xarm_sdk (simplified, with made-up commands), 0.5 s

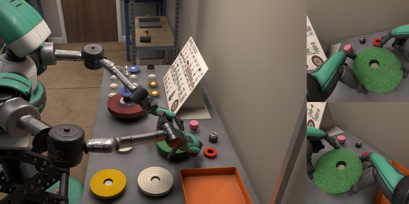R 666 -271 816, -7 34 -94, 98 20 0, 96, tips 12 -13 122, 23 108 124, 6 106 125, -10 40 66, -21 39 60. L 644 -158 816, 7 -33 -94, -98 -21 0, 96, tips 11 14 122, 23 -108 123, 7 -107 125, -10 -40 66, -21 -39 59. Base. Camera 371 -1066 1574, 18 83 -53, 98 -21 0
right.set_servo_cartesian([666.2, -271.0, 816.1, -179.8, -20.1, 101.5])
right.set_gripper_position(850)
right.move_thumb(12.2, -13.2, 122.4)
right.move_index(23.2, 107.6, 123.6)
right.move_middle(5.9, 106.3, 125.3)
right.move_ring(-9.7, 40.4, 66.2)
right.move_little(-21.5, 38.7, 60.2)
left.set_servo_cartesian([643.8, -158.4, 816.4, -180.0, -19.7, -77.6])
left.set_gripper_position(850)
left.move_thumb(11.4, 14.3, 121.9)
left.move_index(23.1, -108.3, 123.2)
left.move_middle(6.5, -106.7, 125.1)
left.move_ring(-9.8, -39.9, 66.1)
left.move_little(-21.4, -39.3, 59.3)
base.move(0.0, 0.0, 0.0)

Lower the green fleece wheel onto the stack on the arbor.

right.set_servo_cartesian([649.1, -238.4, 890.5, -179.9, -20.1, 97.9])
right.set_gripper_position(791)
right.move_thumb(23.2, -7.6, 124.6)
right.move_index(26.9, 103.7, 124.5)
right.move_middle(5.5, 106.3, 125.3)
right.move_ring(-9.8, 40.6, 66.2)
right.move_little(-21.3, 38.7, 60.4)
left.set_servo_cartesian([632.3, -134.1, 891.5, -180.0, -19.9, -81.7])
left.set_gripper_position(800)
left.move_thumb(22.5, 7.4, 123.8)
left.move_index(27.2, -105.2, 124.5)
left.move_middle(6.5, -106.9, 125.0)
left.move_ring(-9.8, -40.0, 65.9)
left.move_little(-20.9, -39.5, 58.5)
base.move(0.2, 0.0, 0.0)
